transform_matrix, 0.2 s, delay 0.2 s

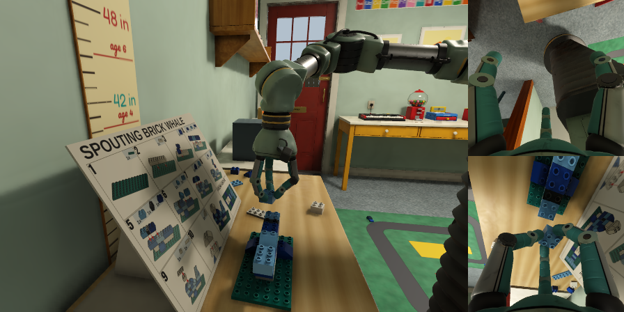R 583 -171 103, 1 -1 -100, 90 -44 1, 22, tips 0 -12 144, 21 9 146, -21 8 146. L 345 112 325, 0 0 -100, 10 -100 0, 142, tips 0 82 147, 71 -41 147, -71 -41 147. Base. Camera 676 350 334, -1 -96 -27, -100 1 0
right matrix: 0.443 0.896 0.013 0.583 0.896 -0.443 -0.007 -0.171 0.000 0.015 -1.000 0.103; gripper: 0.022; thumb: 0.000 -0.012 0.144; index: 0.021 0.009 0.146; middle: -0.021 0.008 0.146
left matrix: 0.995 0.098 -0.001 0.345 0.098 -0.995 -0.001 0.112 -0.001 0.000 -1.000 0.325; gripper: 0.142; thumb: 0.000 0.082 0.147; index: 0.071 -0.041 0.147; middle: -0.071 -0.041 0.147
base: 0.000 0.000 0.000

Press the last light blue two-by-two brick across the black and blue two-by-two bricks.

right matrix: 0.243 0.970 0.017 0.584 0.970 -0.243 0.000 -0.103 0.005 0.017 -1.000 0.100; gripper: 0.008; thumb: 0.000 -0.006 0.141; index: 0.001 0.002 0.137; middle: 0.000 0.002 0.136
left matrix: 0.995 0.098 -0.001 0.345 0.098 -0.995 -0.001 0.113 -0.001 0.000 -1.000 0.325
